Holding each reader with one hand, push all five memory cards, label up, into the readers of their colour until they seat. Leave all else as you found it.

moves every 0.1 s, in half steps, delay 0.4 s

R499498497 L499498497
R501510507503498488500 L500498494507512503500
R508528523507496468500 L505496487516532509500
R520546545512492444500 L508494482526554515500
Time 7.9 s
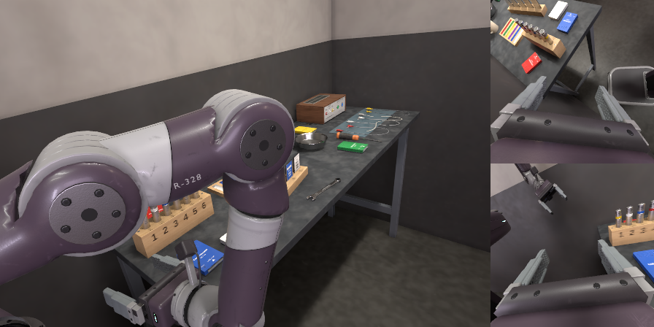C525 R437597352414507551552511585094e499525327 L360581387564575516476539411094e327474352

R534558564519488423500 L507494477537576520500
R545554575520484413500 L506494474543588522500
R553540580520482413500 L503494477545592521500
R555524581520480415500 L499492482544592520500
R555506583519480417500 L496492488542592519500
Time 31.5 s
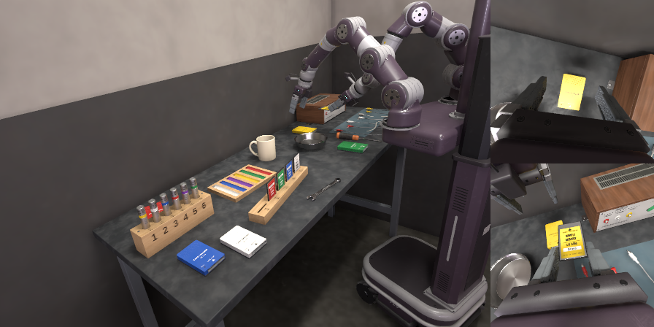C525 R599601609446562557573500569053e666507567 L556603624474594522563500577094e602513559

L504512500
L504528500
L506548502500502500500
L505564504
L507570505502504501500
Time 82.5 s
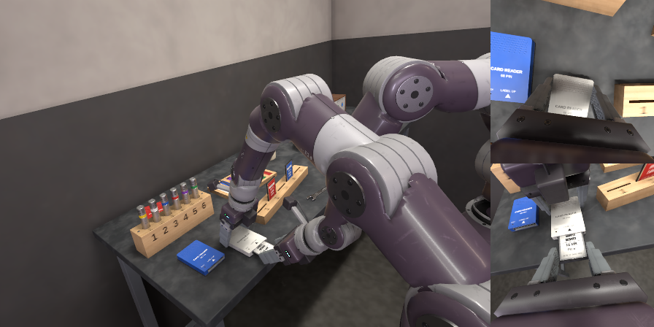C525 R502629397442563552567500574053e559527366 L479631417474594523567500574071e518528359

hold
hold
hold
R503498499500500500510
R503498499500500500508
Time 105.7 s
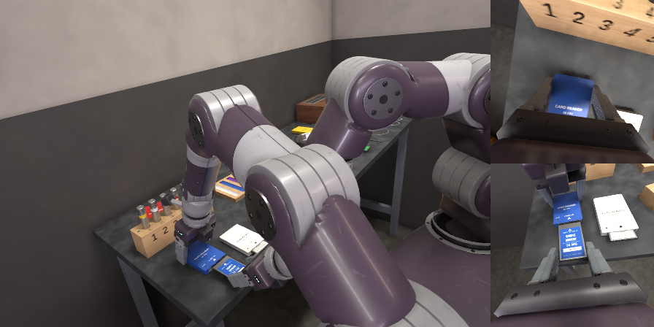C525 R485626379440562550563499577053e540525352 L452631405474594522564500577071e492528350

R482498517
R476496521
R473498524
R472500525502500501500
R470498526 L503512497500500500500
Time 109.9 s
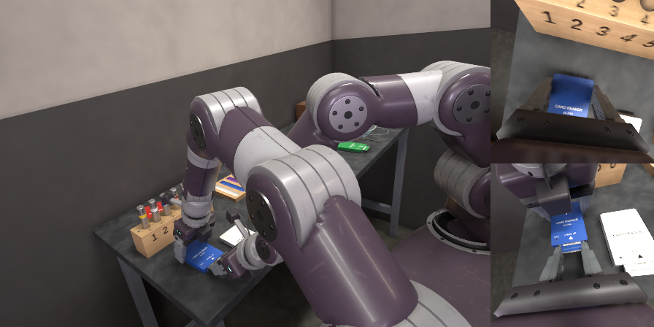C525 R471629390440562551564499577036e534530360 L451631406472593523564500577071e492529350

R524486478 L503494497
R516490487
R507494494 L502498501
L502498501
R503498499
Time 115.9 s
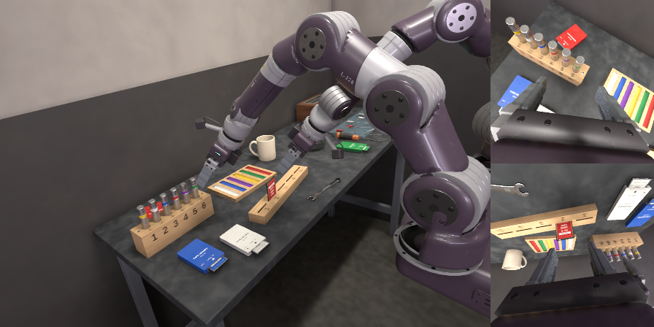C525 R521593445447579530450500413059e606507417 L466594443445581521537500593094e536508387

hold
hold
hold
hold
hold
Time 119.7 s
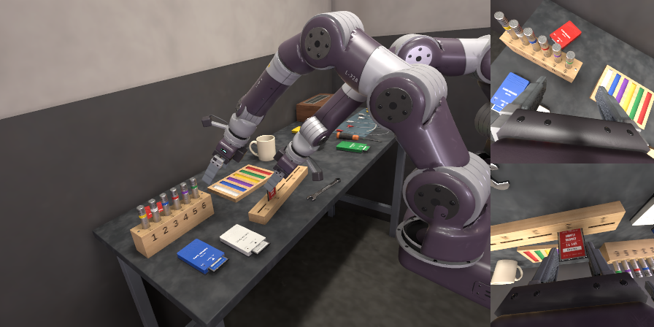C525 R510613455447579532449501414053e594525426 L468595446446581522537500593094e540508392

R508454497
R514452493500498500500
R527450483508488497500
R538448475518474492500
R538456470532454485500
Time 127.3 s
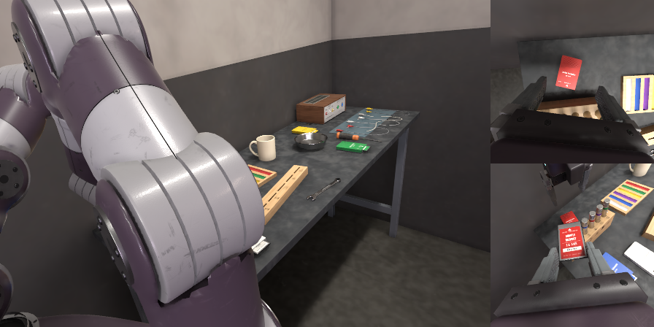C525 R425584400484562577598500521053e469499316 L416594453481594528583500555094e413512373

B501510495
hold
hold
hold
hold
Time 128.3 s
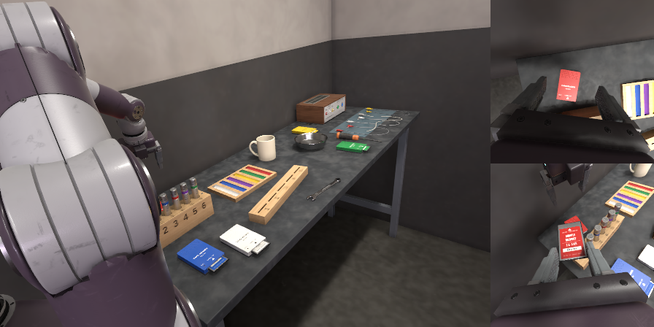C525 R415584407489562578599500514053e451499322 L409594461483594530587500550094e399512383

L497548503
L495566507
L495576507
L495572507
L497552503
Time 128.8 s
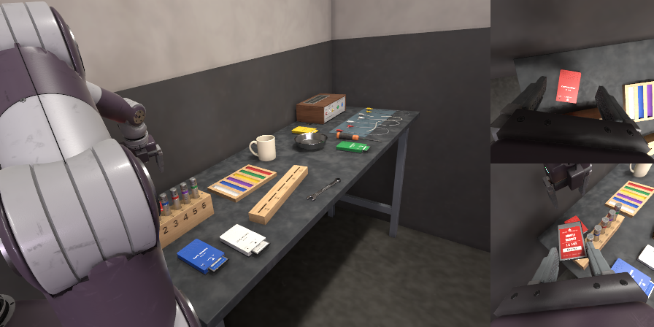C525 R416584407489562578599500514053e451499322 L409598461483594530587500550094e399513384

L497530501503498499500
L500514500
L501504498500500500500
hold
hold
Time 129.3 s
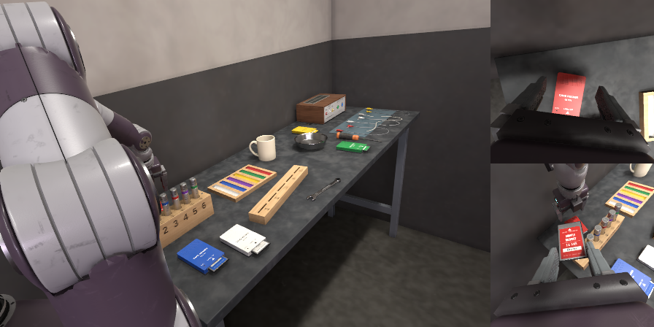C525 R416584407489562577599500514053e451499322 L408616463483594529587500550094e400522390

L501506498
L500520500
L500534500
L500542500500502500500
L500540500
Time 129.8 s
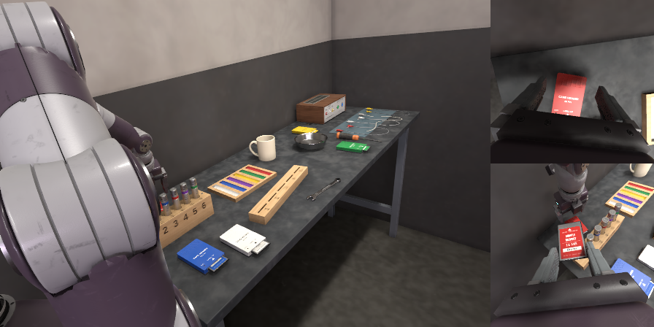C525 R416584407489562578599500514053e451499322 L408618463483594530586500550094e400524391

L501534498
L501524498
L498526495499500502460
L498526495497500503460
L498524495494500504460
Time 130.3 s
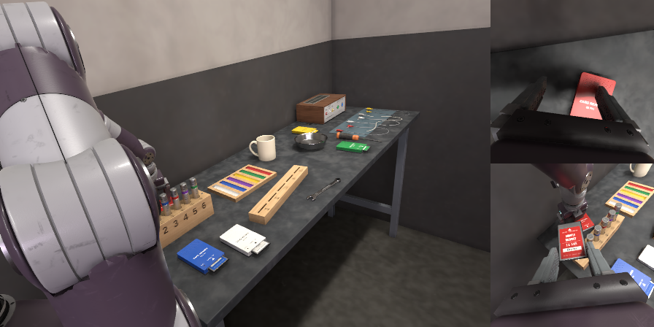C525 R416584407489562577599500514053e451499322 L408628464483594530587500550094e401530394

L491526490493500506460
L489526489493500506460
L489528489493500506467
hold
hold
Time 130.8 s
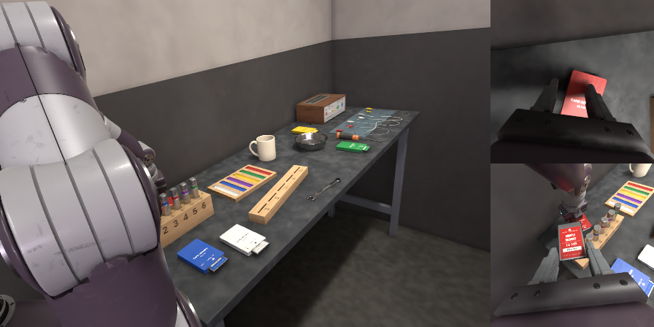C525 R416584407488562578599501514053e451499322 L409628465486593533587496549037e401530395

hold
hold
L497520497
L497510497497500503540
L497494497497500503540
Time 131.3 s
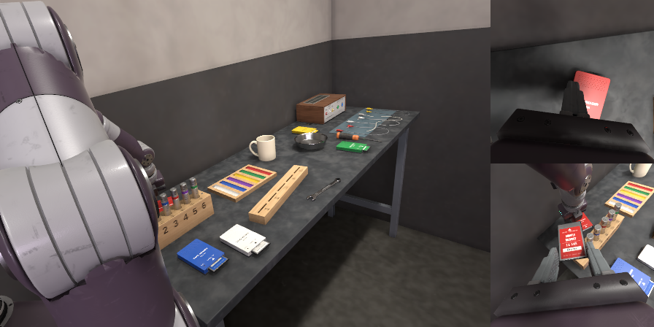C525 R416584406489562578599500514053e451500322 L408628464484594532587498550000e401530395

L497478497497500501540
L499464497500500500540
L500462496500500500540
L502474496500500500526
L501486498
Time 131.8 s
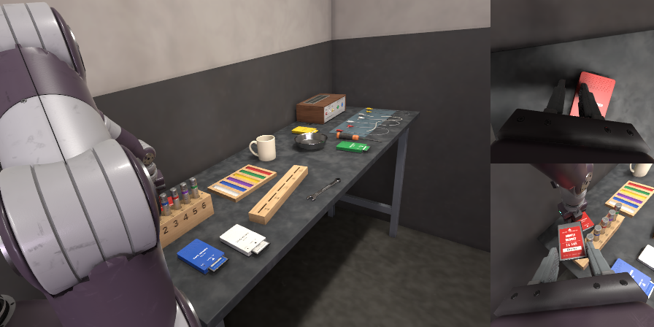C525 R416584407489562577599500514053e451500322 L407627464483594530587500549040e401530394

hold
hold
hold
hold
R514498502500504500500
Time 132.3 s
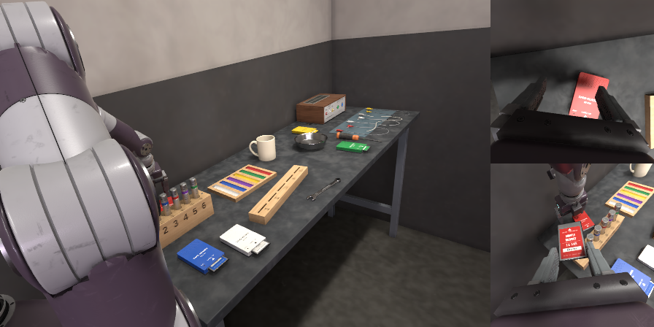C525 R416584407489562578599500514053e451499322 L407621464483594530587500550094e400526392

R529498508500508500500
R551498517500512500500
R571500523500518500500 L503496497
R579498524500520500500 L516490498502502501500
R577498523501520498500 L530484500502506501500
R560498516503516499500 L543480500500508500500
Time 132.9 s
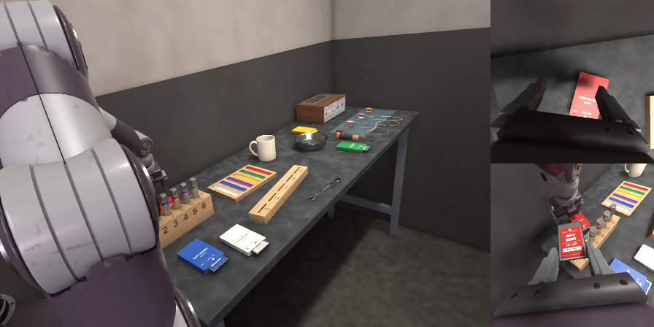C525 R420584409492562578599500510053e451499322 L407621464483594530587500550094e400525392

R539498510503510499500 L551482502500510500500
R518498503 L540488501500508500500
R504500500500502500500 L526496500500506500500
L513500499
R499498497
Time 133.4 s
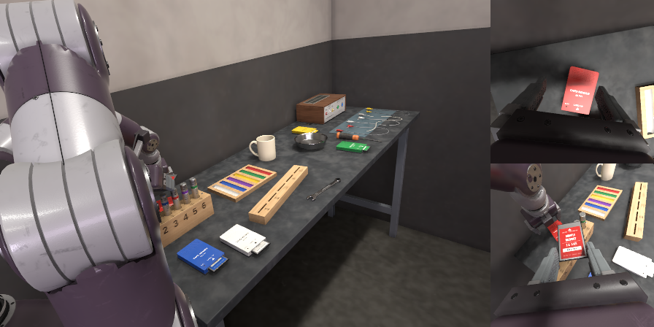C525 R438584415504562578600501495053e456499324 L415617464484594531589500545094e403525391

hold
hold
L501508498
L503522499
L503536499
L503546499501502498500
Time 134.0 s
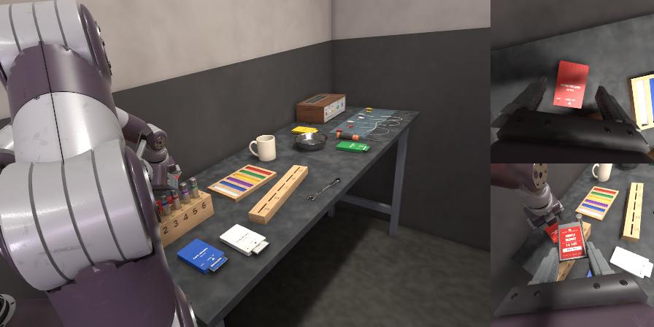C525 R440584416505562578600500493053e456500325 L420617465485594531591500542094e406526391

L503546499
L501538498
L501526498
L499516497
L501506498
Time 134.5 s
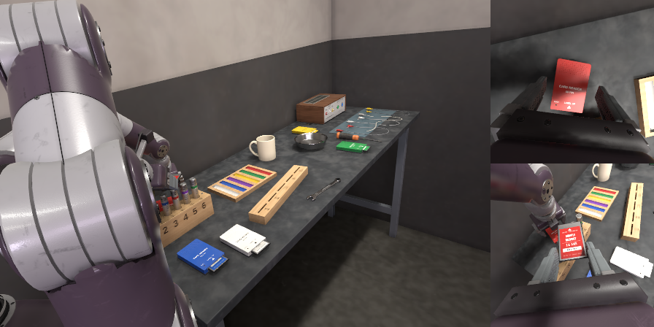C525 R440584416505562578600500493053e456500325 L421625465486594531591500541094e407531393

hold
hold
L499498497500500500460
L499498497500500500460
L499496497500500500460
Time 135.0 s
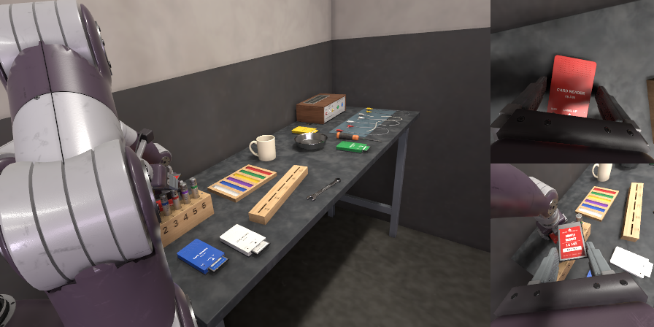C525 R440584415505562578600500493053e456500325 L421632465486594531591499541094e407535395

L501498498500500500490
L501498498500500500490
L501498498500500500490
hold
hold
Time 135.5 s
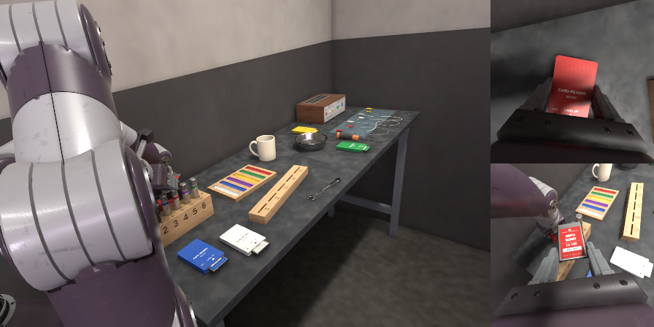C525 R440584415505562578600500493053e456500325 L420632465486594531591499541071e407535395

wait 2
L499484497502500501500
L499466497
L501440498504500502500
R497498497 L501420498505500504500
R480500502500496500500 L499408497507500505500
R455502510500490500500 L499406497506500502500
R428504518500484500500 L489410495504506502500
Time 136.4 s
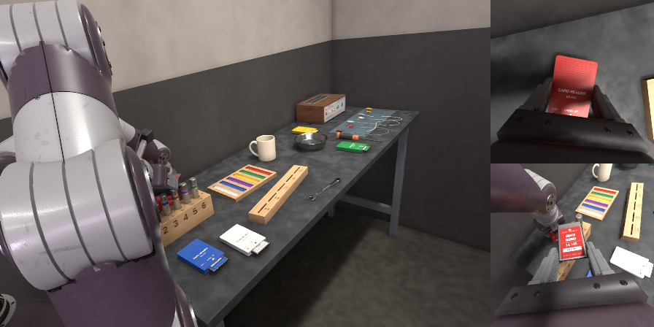C525 R440584416505562578600500493053e456500325 L420627465486594532591499541072e407533394

R408504523500480500500 L473416491499514502500
R406504524502480501500 L451428482494526500500
R417502522502480501500 L437444474490534498500
R444500516502486501500 L446462478492530499500
R471498514502492501500 L463476485494520500500
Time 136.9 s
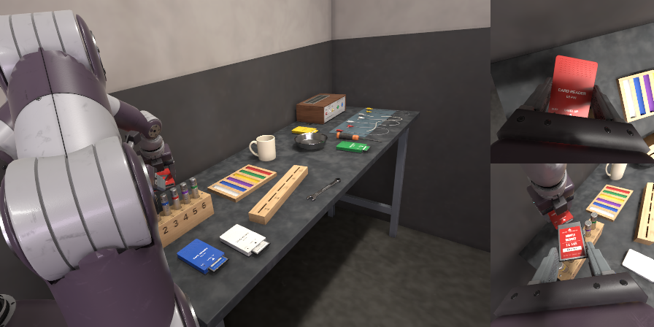C525 R428585419499563578600500502053e453501328 L419603465485591538593499538072e404519387

R488498513 L482488491
R497498512 L497494497500502500500
R501496509
hold
R501498498
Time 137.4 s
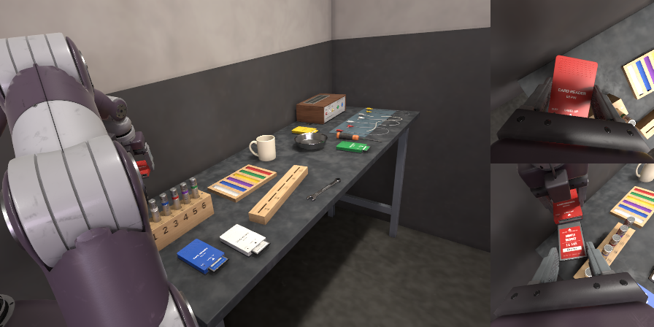C525 R411587424489562578599499514053e446505334 L406592460496594534599499515072e393508380

hold
R501498498 L502498496
hold
hold
R504504502500498500500
R505508504
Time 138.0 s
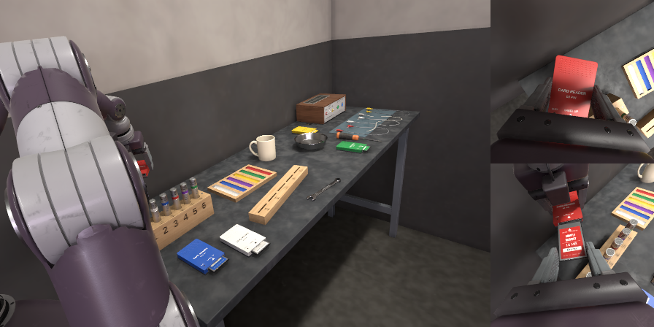C525 R411587426489562578599500514053e445506335 L406592460496594534599499514072e393507379

R504506506
R502502505502498501500
R499500508
R498498514
R498498521
R497496529
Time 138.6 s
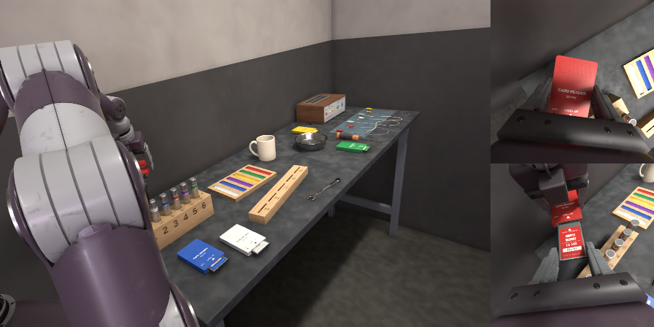C525 R412588428488562577599500515053e445508337 L406592460496594534599499514072e393507379

R496496535
R496496537
R494496534
R496496531
R497496523
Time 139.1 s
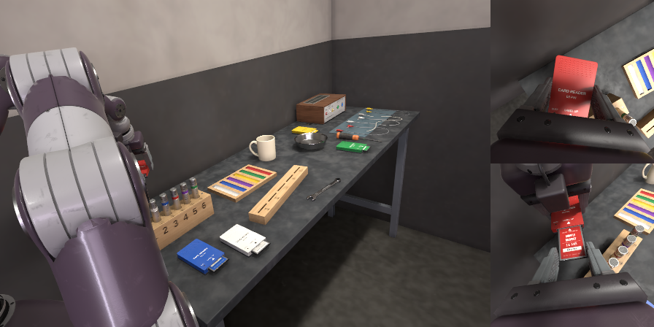C525 R411589433488562577599500516053e444510341 L406592460496594534599499514072e393507379

R499496513
hold
hold
hold
R501496498
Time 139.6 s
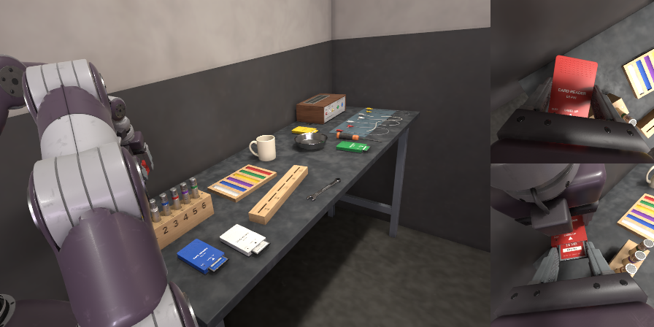C525 R409589443488562577599500516053e443513347 L406592460496594534599499514072e393507379

R501496498500500500510
R501496498500500500508
hold
hold
R502498494502500501500
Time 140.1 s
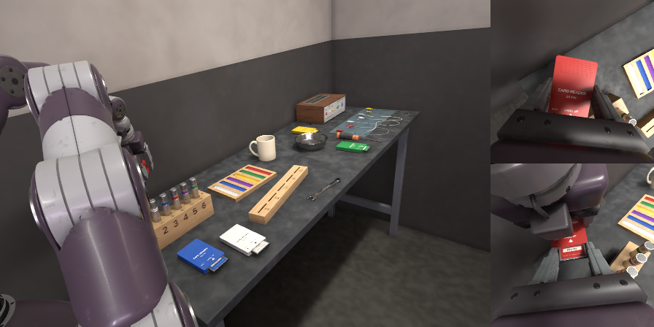C525 R409589444488562578599500516053e442514347 L406592460496594534599499514072e393507379

R505500489513502501500
R505502483524502504500
R505500476534500506500
R504500476539500505500
R499502480532500507475
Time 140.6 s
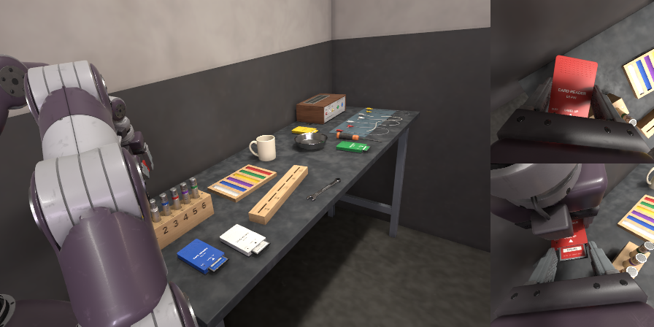C525 R409589443488561579599500516061e443513347 L406592460496594534599499514072e393507379

R498500488516500504500
R500500496504500500500
hold
hold
hold
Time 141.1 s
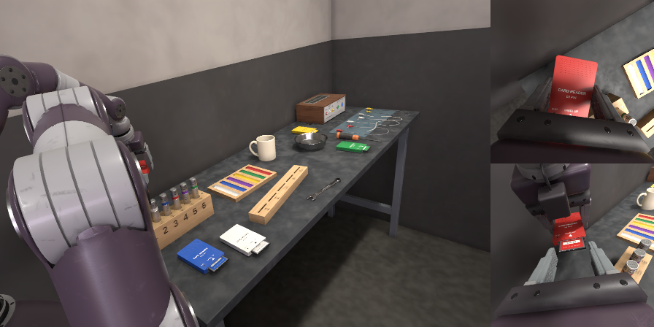C525 R410589438486535593599500515061e443521341 L406592460496594534599499514072e393507379

hold
hold
R502498501
R501498509
R499498517
R499498519
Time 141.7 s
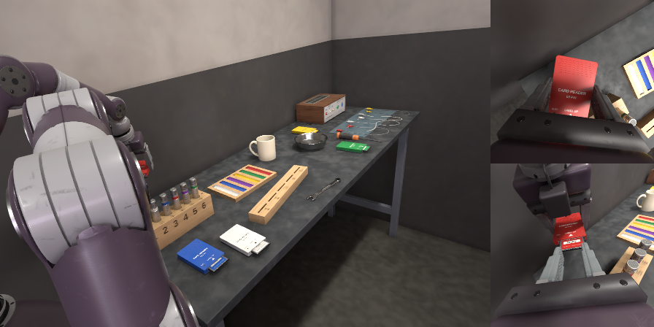C525 R410589438486534593599500515036e443521341 L406592460496594534599499514072e393507379

R498498521
R499496523
R498494525
R498494525
R499496523
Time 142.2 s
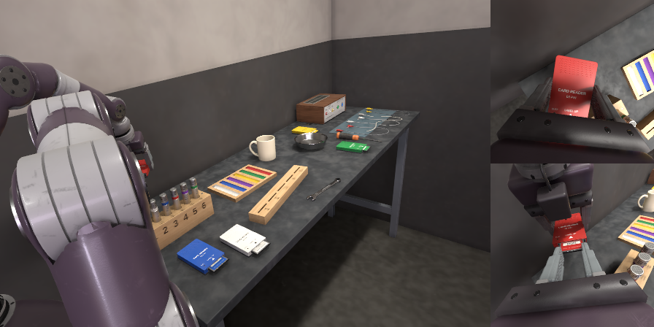C525 R409590442486535593599500515036e443523343 L406592462495593536599499515072e393508379

R499494523
R500492511
R503492488
R506488470496500500523
R509484463479500498500
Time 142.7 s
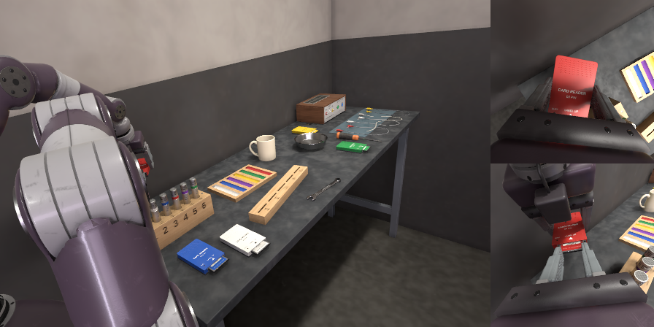C525 R409590444486536592599499516036e442524345 L405592463495592539599499514072e393508380

R506482464471500497500
R502484473477500497500
R502490484
R501494492496500500500
hold
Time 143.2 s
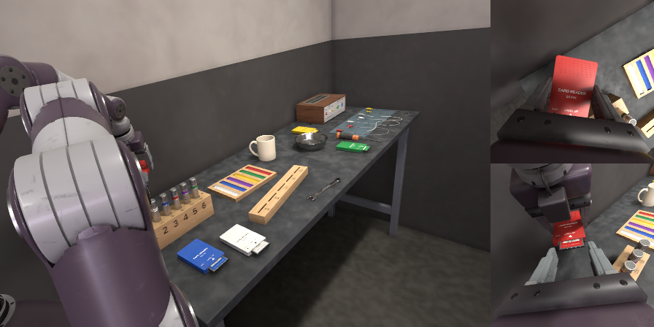C525 R410588438486544588599500516059e444518341 L406592460496594534599499514072e393507379

hold
hold
R524498499498504499500 L513496501502490501500
R552500500496510498500 L526498504506476500500
R593500499492518499500 L538508507510464502500
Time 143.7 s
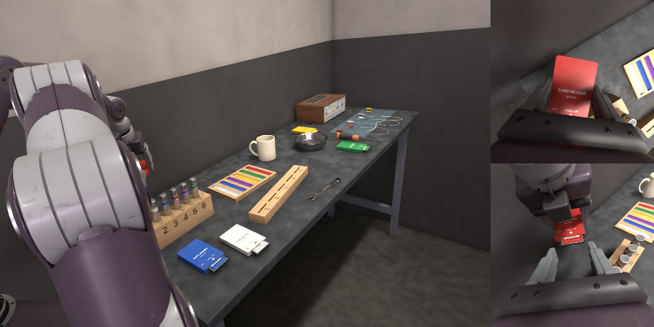C525 R410586435486552584599500516059e445513339 L406592460496594534599499514072e393507379

R626500500489524500516 L540520508509458504500
R636500500487526499500 L528538505506470502500
R630502499487526499500 L513552501502486501500
R597502501489520500500 L503558497499494497500
R560500501494514500500 L502560496
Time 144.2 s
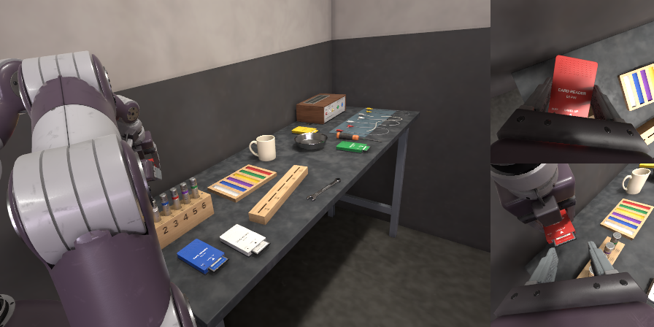C525 R425586436495556583600500506060e449511339 L412594462487592537594499535072e397510380

R529500497 L500562496496500498500
R510498497 L500560496496502498500
L502560496497502497500
L502560496
L501558498498500499500
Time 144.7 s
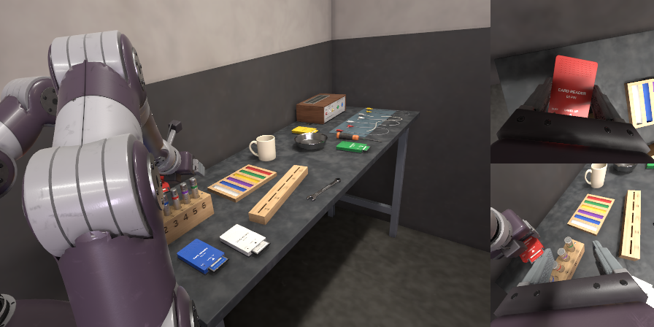C525 R451587437509563577599500488075e458506340 L414610463483592535589500545072e403518386

L501554498496500498500
L502540496
L500522496
L500508496
L501500498500500500522
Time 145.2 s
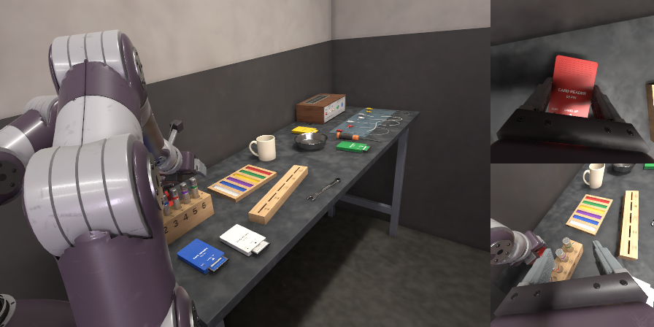C525 R452587437509563577599500488075e459506340 L415627462484594532589500545072e404528392

L501500498
hold
hold
hold
hold
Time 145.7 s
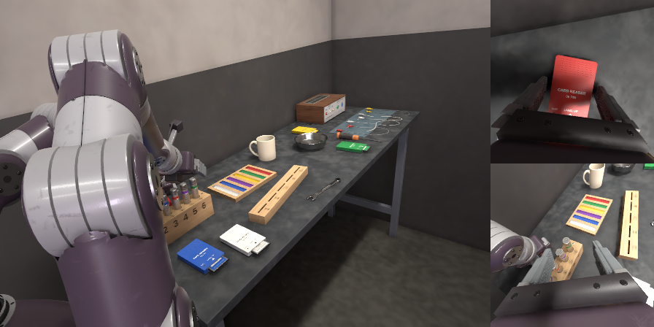C525 R452587437510563577599500488075e459506340 L415632462485594531589500545094e405532394

L499496497
L499486497
L501470498
L501448498
L500430496
L493422486500498500500
L485422474500496500500
L471432454500494500500
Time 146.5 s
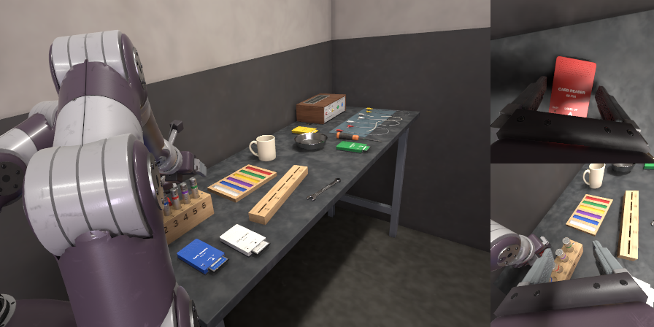C525 R452587437510563577599500488075e459506340 L415629462485594531589500545094e404530393

L464446440498492499500
L467462448497492501500
L478478465499494502500
L490490483
hold
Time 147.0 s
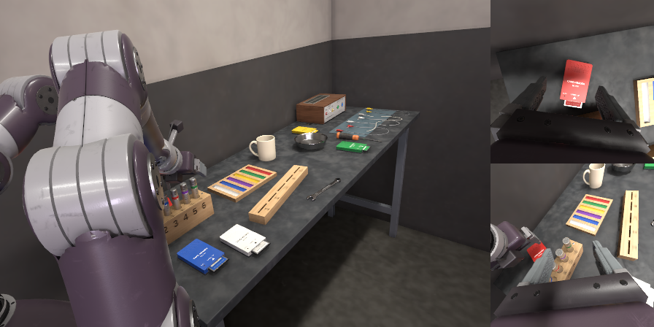C525 R452587437509563577599500488075e459506340 L411610457484594531588499547094e400516384

hold
hold
hold
hold
hold
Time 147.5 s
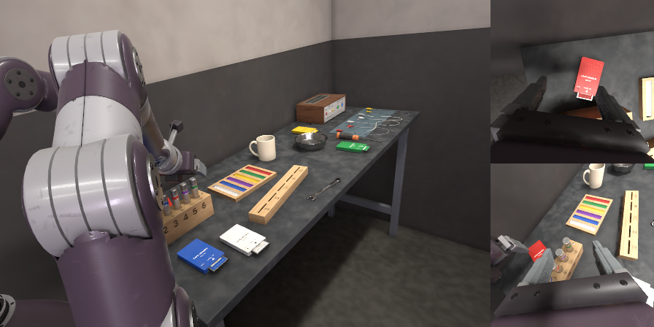C525 R452587437509563577599500488075e459506340 L406604449483594530586499551094e397509378

hold
hold
hold
hold
hold
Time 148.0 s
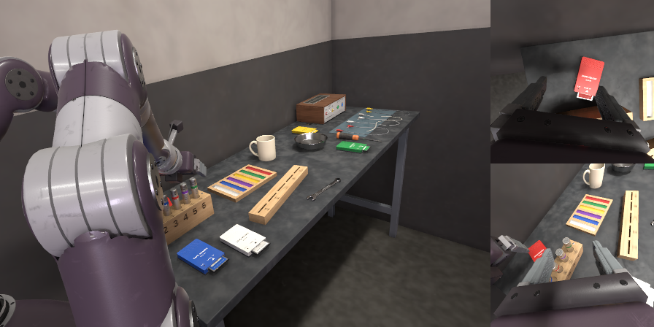C525 R452587437510563577599500488075e459506340 L406604449483594530586500551094e397509378

hold
hold
